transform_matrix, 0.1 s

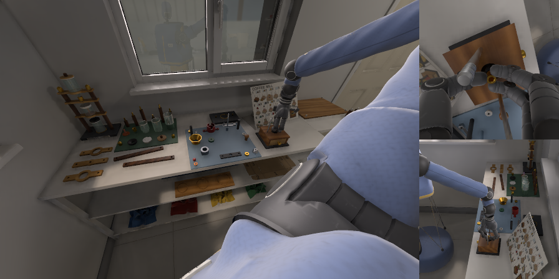R 388 -841 90, -2 2 -100, -56 83 3, 1, tips 0 -14 158, 15 11 160, -15 9 160. Base. Camera 116 -64 629, 57 -48 -66, -65 -76 0
matrix: -0.826 -0.563 -0.021 0.388 -0.563 0.826 0.021 -0.841 0.005 0.029 -1.000 0.090; gripper: 0.001; thumb: 0.000 -0.014 0.158; index: 0.015 0.011 0.160; middle: -0.015 0.009 0.160
base: 0.000 0.000 0.000

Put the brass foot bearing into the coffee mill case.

matrix: -0.826 -0.563 -0.024 0.389 -0.563 0.826 0.024 -0.840 0.007 0.034 -0.999 0.088; gripper: 0.000; thumb: 0.000 -0.011 0.157; index: 0.015 0.007 0.158; middle: -0.015 0.009 0.159
